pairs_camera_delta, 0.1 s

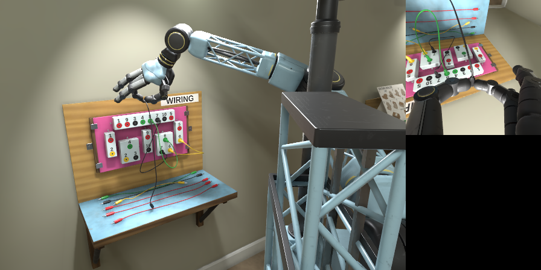R -227 -133 1029, -55 65 52, -78 -19 -59, 4, tips 0 -17 159, 30 94 177, 0 11 161, -30 94 177. Base. Camera 1342, -1 -96 -29

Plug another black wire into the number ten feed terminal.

position x=+26 y=+16 z=+22 rotation rx=-0.6 ry=-0.2 rz=+0.7 grip=-4 thumb thumb_x=+0 thumb_y=+8 thumb_z=-5 index index_x=+0 index_y=-1 index_z=+0 middle middle_x=+0 middle_y=-13 middle_z=-8 ring ring_x=+0 ring_y=+0 ring_z=+0 | base forward=+0 left=+0 turn_left=+0.0
